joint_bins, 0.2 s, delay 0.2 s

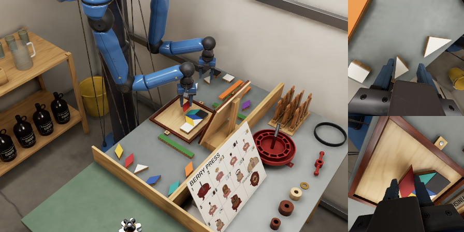R joints -41 6 105 0 -111 -94, 369 37 68, 0 0 -100, 71 71 0, 36. L joints 22 -16 126 0 -110 -83, 306 306 60, 0 -1 -100, -87 -49 0, 53. Torso joints 744. Base. Camera 1226 -1112 1349, -46 56 -69, 77 64 0

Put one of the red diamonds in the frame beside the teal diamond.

127 129 127 128 128 129 73 132 129 127 128 128 125 144 128 128 128 128
